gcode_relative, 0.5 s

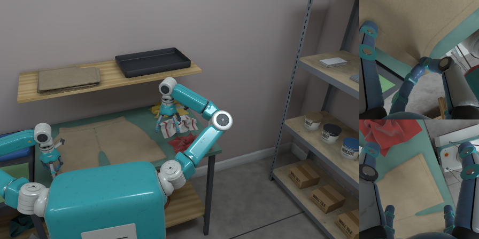R 390 -315 1010, 0 1 -100, -48 88 1, 126, tips 0 -73 123, 72 0 123, 0 72 123, -72 0 123. L 320 240 884, 1 -1 -100, 16 -99 1, 0, tips 0 10 123, 75 0 122, 0 2 115, -75 0 122. Base. Camera -828 -92 1858, 81 -19 -55, -22 -98 0

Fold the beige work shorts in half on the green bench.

T1 G91 G1 X-0.4 Y-0.4 Z-0.1
T2 G91 G1 X8.6 Y-34.3 Z23.1
